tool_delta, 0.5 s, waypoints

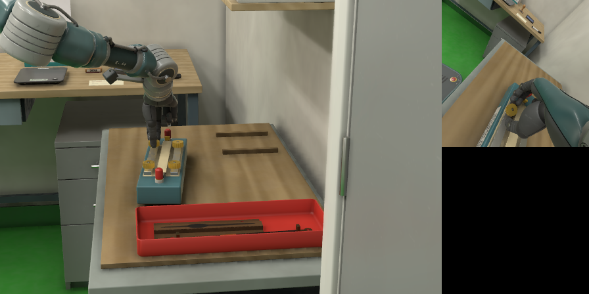R -155 538 1632, 0 100 -1, -5 1 100, 34, tips 15 22 124, 24 71 125, 7 72 125, -10 40 66, -21 39 59. Base. Camera 623, 0 32 95, 100 0 0

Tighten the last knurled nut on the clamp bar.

R500503501498499377496t500502500i500497500m500496500r500500500l500500500 B500500500
